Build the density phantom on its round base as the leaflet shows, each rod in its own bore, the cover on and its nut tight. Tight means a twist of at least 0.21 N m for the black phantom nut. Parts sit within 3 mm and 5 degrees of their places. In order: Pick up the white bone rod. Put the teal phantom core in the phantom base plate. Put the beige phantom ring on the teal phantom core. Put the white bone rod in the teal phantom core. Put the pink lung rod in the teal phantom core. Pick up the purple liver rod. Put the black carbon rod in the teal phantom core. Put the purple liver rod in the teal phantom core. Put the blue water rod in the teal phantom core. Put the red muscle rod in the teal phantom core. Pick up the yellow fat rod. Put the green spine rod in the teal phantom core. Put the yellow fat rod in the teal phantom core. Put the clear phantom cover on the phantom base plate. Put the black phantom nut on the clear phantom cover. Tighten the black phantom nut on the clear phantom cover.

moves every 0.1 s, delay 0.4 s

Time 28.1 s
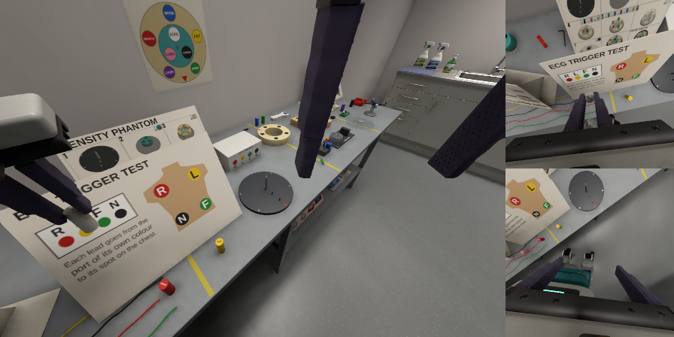C541 R529529283500600500600500501128e598479257 L428559291487598516579500562021e372507246 E500541

B487499540
R499500500 B485499547
B484499553
L500500499 B482499558
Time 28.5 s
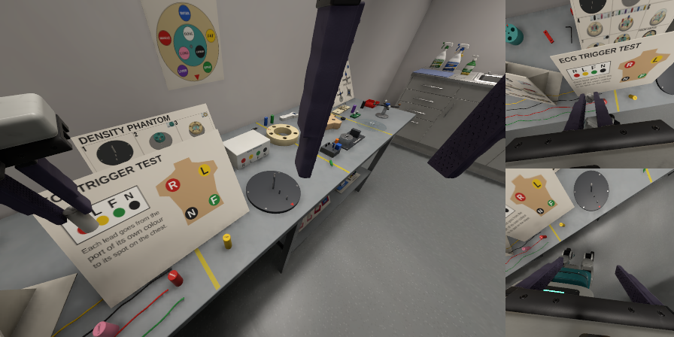C541 R529529283500600500600500501128e598479257 L428559291487598516579500562021e371508245 E500541

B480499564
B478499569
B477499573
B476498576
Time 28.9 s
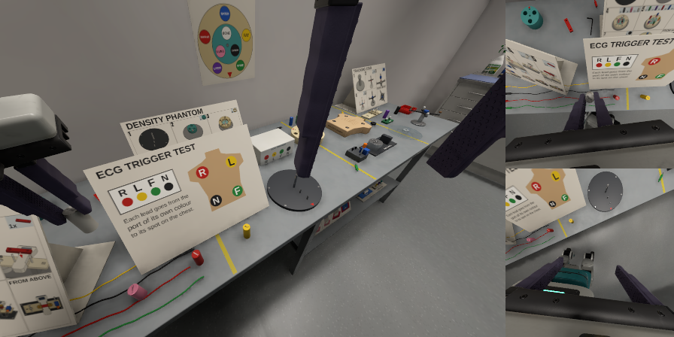C541 R529529284500600500600500501128e598479257 L428559291487598516579500562021e371508245 E500541

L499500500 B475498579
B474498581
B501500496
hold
